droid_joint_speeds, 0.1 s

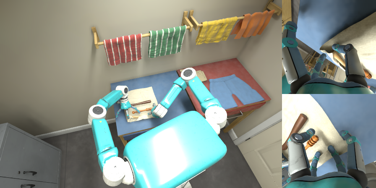R joints 82 33 -95 129 -129 90 131, 352 -104 826, 41 -9 -91, -88 22 -42, 44, tips 0 -53 123, 45 0 128, 0 5 118, -46 0 128. L joints 88 20 -98 61 -58 92 38, 421 91 826, -54 11 -84, 81 -19 -55, 27, tips 0 20 123, 89 0 112, 0 -20 123, -88 0 113. Torso joints 410. Base. Camera -92 181 1868, 52 -21 -83, -44 -90 -5

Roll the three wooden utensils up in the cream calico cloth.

[0.00, 0.00, 0.00, 0.00, 0.00, 0.00, 0.00, 0.62, 0.000, 0.000, 0.000, 0.000, 0.000, 0.000, 0.000, 0.000, 0.000, 0.000, 0.000, 0.000, 0.01, 0.11, 0.00, 0.26, -0.01, -0.08, 0.13, 0.79, 0.000, 0.000, 0.000, 0.012, 0.000, -0.007, 0.000, 0.000, 0.000, 0.000, 0.000, 0.000, 0.000, 0.000, 0.000, 0.00]
